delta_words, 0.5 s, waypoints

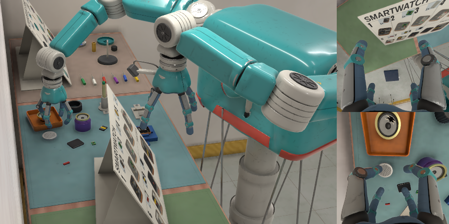R -322 926 1498, 1 100 -1, 96 -1 -29, 62, tips 0 -38 123, 38 0 123, 0 38 123, -38 0 123. L 37 627 1051, 0 100 0, -61 0 79, 126, tips 0 73 123, 73 0 123, 0 -73 123, -73 0 123. Base. Camera 991, 3 51 86, 100 -5 0

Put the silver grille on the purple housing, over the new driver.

R left 20 down 8 near 14 tipaway 0 open 1t500500500i500500500m500500500r500500500 L right 1 away 1 B499500500
